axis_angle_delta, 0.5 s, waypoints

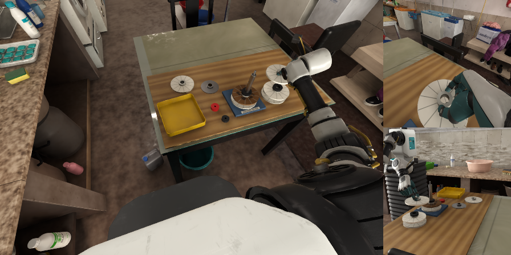R 519 -622 158, 46 17 -87, 34 -94 -1, 19, tips 15 23 124, 15 70 125, 7 45 63, -10 43 56, -22 42 51. Base. Camera 69 -28 670, 48 -16 -86, -31 -95 0

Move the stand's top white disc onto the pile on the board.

position: -1.7 -1.7 -6.7; rotation: -0.76 -0.44 -0.48 0.4; gripper: 0.4; thumb: 0.1 1.3 -0.3; index: 0.1 -1.1 -0.2; middle: 0.0 -0.1 0.1; ring: 0.0 0.0 0.0; little: 0.1 -0.1 0.1
base: 0.0 0.0 0.0
